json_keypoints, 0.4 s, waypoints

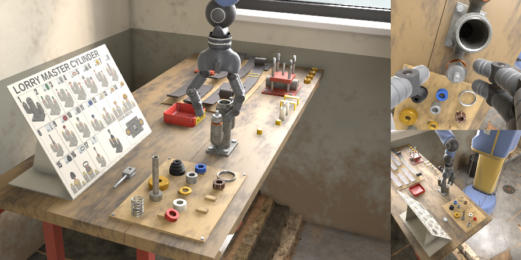R 745 -113 135, 0 -1 -100, -100 9 0, 57, tips 0 -47 177, 15 31 178, -15 33 178. Base. Camera 775 1106 629, 2 -91 -41, -100 -3 2
{"arm": {"points": [745.3, -111.5, 254.8, 783.3, -116.4, 134.8, 706.6, -109.1, 134.9], "thumb": [0.0, -47.1, 176.9], "index": [15.2, 31.4, 178.2], "middle": [-15.2, 33.4, 178.4]}, "base": [0.0, 0.0, 0.000]}

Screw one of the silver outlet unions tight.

{"arm": {"points": [745.3, -112.2, 262.2, 766.7, -113.4, 142.2, 723.2, -113.1, 142.3], "thumb": [0.0, -26.3, 176.9], "index": [15.2, 18.3, 178.3], "middle": [-15.2, 19.6, 178.5]}}
